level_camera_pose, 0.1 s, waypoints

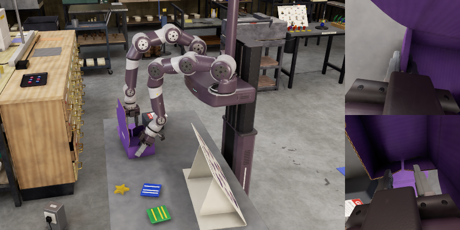R -244 948 1751, 0 100 0, -95 0 -33, 46. L -194 996 1538, -55 81 -22, -33 3 94, 15. Base. Camera 1026, 0 45 89, 100 1 0
R439737688500600500405500467046 L451749634445581478467503594015 B500500500

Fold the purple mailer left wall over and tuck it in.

R439739688500600500405500467047 L451751634441577476467504594010 B501501500
